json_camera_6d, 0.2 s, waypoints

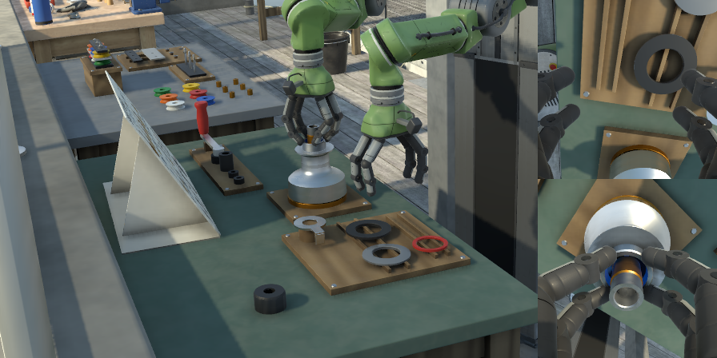R 90 -85 1797, 8 94 33, -86 -11 50, 19, tips 21 -16 144, 18 19 145, -18 20 145, -18 -22 146. L 223 2 1633, 7 94 34, -89 22 -40, 87, tips 19 52 146, 18 -52 147, -18 -52 147, -18 51 147. Base. Camera 686, -7 -94 -34
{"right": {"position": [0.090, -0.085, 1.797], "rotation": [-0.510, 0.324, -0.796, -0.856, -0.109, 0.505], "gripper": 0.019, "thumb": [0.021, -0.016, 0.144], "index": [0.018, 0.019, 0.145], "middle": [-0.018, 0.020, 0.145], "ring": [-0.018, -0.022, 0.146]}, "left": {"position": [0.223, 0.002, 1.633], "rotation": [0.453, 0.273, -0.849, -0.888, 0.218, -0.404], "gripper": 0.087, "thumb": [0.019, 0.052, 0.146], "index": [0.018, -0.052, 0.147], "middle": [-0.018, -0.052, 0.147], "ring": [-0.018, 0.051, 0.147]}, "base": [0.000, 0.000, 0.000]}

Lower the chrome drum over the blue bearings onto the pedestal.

{"right": {"position": [0.090, -0.085, 1.798], "rotation": [-0.510, 0.331, -0.794, -0.857, -0.113, 0.503], "gripper": 0.004, "thumb": [0.020, -0.017, 0.144], "index": [0.018, 0.012, 0.142], "middle": [-0.018, 0.011, 0.142], "ring": [-0.018, -0.012, 0.143]}, "left": {"position": [0.224, 0.002, 1.634], "rotation": [0.454, 0.273, -0.848, -0.888, 0.218, -0.405], "gripper": 0.087, "thumb": [0.019, 0.052, 0.146], "index": [0.018, -0.052, 0.146], "middle": [-0.018, -0.052, 0.146], "ring": [-0.018, 0.052, 0.147]}, "base": [0.000, 0.000, 0.000]}
